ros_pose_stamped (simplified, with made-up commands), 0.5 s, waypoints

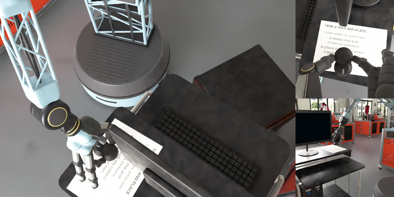R 704 284 803, 6 42 -90, 99 -15 0, 49, tips 0 -41 176, 30 112 167, 0 31 177, -30 112 167. Camera 856 531 1760, -36 -16 -92, -31 95 -5
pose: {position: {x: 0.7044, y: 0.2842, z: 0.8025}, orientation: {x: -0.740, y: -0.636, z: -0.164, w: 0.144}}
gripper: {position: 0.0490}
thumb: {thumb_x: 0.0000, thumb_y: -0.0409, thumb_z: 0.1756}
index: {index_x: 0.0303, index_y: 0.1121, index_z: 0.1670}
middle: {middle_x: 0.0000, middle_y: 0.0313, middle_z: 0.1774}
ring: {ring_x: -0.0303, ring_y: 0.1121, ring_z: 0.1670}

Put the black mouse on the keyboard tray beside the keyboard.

pose: {position: {x: 0.7012, y: 0.2840, z: 0.8061}, orientation: {x: -0.739, y: -0.637, z: -0.164, w: 0.144}}
gripper: {position: 0.0341}
thumb: {thumb_x: 0.0000, thumb_y: -0.0174, thumb_z: 0.1698}
index: {index_x: 0.0303, index_y: 0.0990, index_z: 0.1752}
middle: {middle_x: 0.0000, middle_y: -0.0043, middle_z: 0.1635}
ring: {ring_x: -0.0303, ring_y: 0.0990, ring_z: 0.1752}
